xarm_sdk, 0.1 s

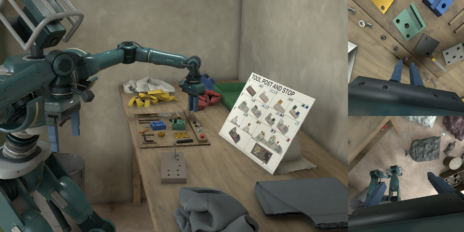R 290 -331 1059, 0 0 -100, 0 -100 0, 110. L 451 565 877, 1 0 -100, -79 61 -1, 20. Base. Camera 857 -1369 1519, -24 92 -32, 97 25 0
right.set_servo_cartesian([289.5, -331.2, 1058.8, -180.0, 0.0, 0.0])
right.set_gripper_position(850)
left.set_servo_cartesian([451.4, 565.0, 876.8, -179.6, 0.3, -127.7])
left.set_gripper_position(151)
base.move(0.0, 0.0, 0.0)

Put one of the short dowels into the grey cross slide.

right.set_servo_cartesian([289.5, -331.1, 1058.8, -180.0, 0.0, 0.0])
left.set_servo_cartesian([449.9, 563.5, 865.0, -179.6, 0.3, -127.7])
base.move(-0.1, -0.1, 0.0)
